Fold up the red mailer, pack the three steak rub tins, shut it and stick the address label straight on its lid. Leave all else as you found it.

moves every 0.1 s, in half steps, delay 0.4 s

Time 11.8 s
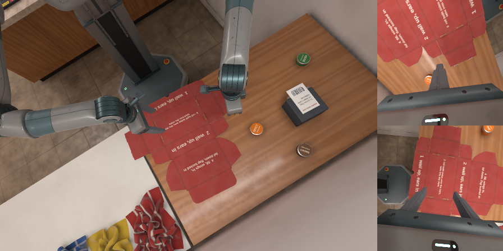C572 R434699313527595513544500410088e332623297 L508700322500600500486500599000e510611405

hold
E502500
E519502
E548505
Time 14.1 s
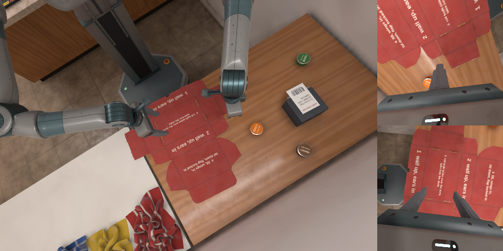C572 R435713313527595514545500410088e333629299 L508708322500600500485500599000e508615404

R499538502e510520511 L502554501
R499526502 L499540502
hold
hold
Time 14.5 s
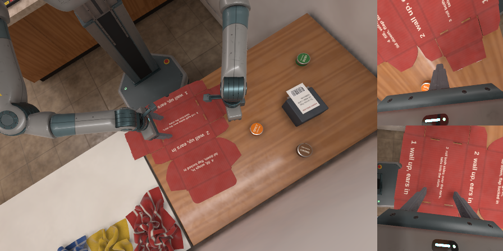C572 R436726313527595514545500410088e335636302 L509717322500600500486500599000e505620402

L501502498
hold
hold
L500510500
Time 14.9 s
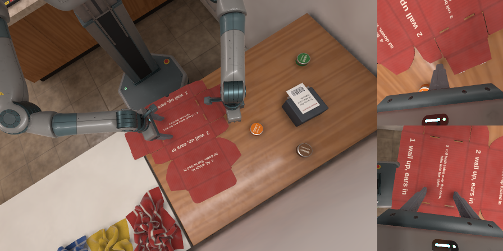C572 R436728313528595514544500410088e336637303 L509723322500600500486500599000e503624401

L498522499
L499532497
L498534496
L492524495
L482514491
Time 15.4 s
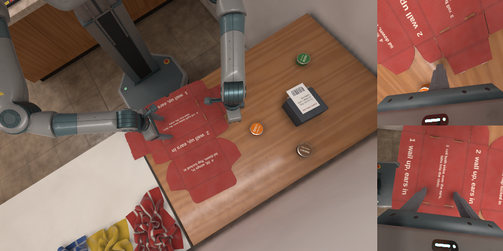C572 R436728313527595514544500410088e336637303 L509724322500600500486500599000e502625401

L482504491
L484500492
L487496494498500503500
L487490494497502508500
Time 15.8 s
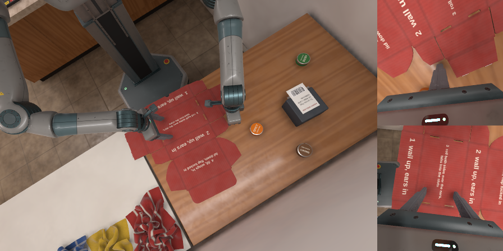C572 R436728313527595514544500410088e336637303 L509729321500600500485500599000e499628399

L487480494495502511500
R499520504501500498500 L486472496494502513500
L483464494492500516500
L478460490491500518500
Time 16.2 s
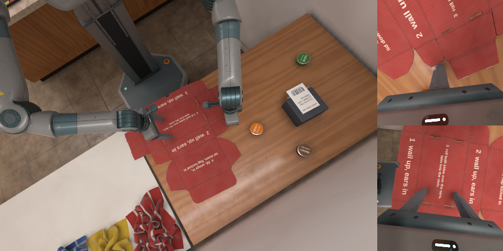C572 R436728313527595513544500410088e337637303 L508729320501600500485500599000e498628398

L472458489489500521500
L468458486490502522500
L465462484490502522500
L465468484490500522500
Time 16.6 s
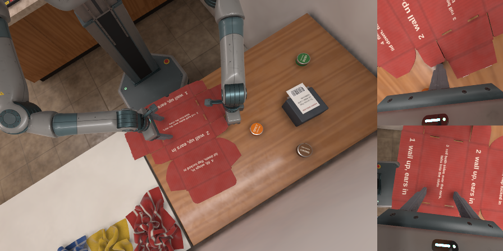C572 R436728313527595513544500410088e336637303 L507726320496600498486502599000e501627400

L463472483489500521500
L462476482490500520500e502500504
L450484477
L436494470499500502500
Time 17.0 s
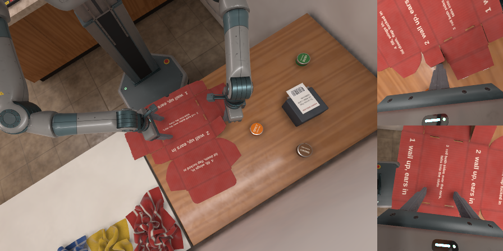C572 R436728313527595514544500410088e336637303 L504719318485599493485505599000e504626404

L421506463502500497500
L415512459504500493500
L418526461504500493500
L429538466505500492500
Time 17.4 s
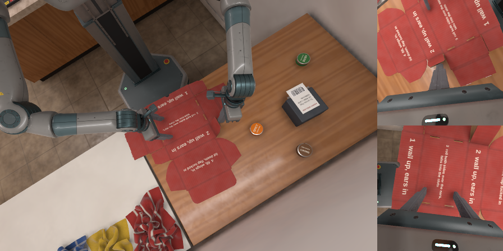C572 R436728313528595514544500410088e336637303 L498715315475596487484509598000e505626405

L447552475504500491500
L468558484505500489500
L484552492505500489500
L495538497505500489500
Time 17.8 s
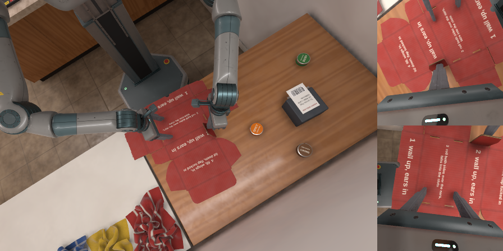C572 R436728313528595514544500410088e336637303 L485717309477597489485508599000e499627398

hold
L500506507502500494500e495494492
L495482530503500495500
L487454561505500492500
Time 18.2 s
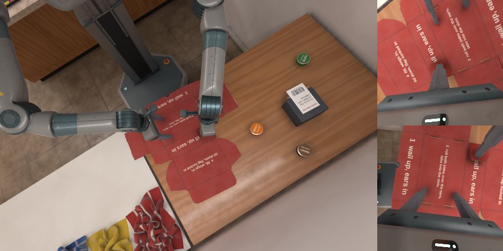C572 R436728313528595514544500410088e336637303 L478725306483598492485506599000e491631392

L488438592507500490500
L498440613505500489500
L512460627505500492500e584460583
L525478638505500492500
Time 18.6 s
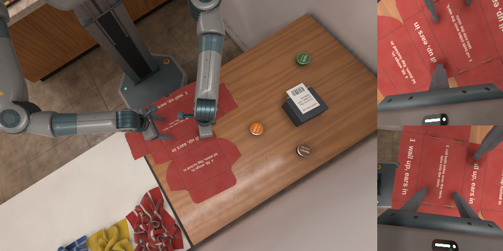C572 R436728313528595514544500410088e336637303 L477727306487599493485505599000e490630390

L533490641506500494500
L536496646506500494500
L538500644506500494500
L535506644506500494500e552486603
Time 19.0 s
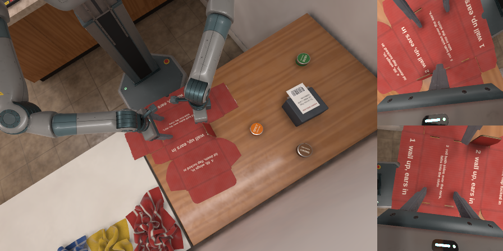C572 R436728313528595514544500410088e336637303 L476718322493600496485503599000e504623402

L530524637505500496500
L526544625
L517546592
L509530551501500498500
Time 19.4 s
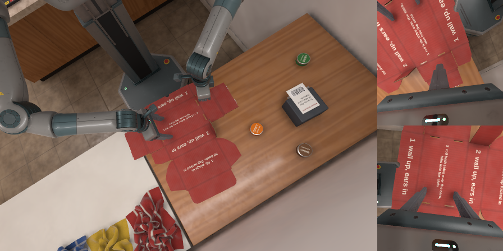C572 R436728313528595514544500410088e336637303 L482717345498600498486502599000e516619419

hold
hold
hold
hold
